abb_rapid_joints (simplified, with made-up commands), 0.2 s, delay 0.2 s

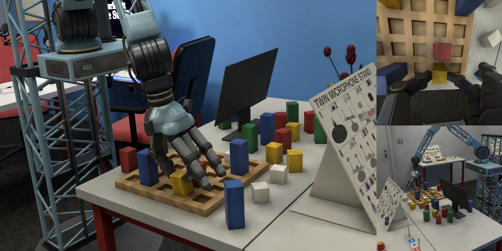R joints 22 46 2 102 13 29 -36, 718 -202 879, 11 11 -99, 99 7 11, 29, tips 0 -27 175, 30 99 175, 0 26 178, -30 99 175. Torso joints 568. Camera 1394 -862 1302, -66 68 -31, 73 67 -7
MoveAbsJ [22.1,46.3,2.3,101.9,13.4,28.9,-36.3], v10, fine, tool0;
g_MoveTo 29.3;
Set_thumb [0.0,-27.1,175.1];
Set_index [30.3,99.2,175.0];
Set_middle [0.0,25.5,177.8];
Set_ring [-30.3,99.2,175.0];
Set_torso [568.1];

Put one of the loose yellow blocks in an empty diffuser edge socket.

MoveAbsJ [17.4,47.0,-1.8,100.8,11.1,30.4,-32.5], v100, fine, tool0;
g_MoveTo 14.3;
Set_thumb [0.0,-4.8,166.6];
Set_index [30.3,99.1,175.1];
Set_middle [0.0,-8.9,162.2];
Set_ring [-30.3,99.1,175.1];
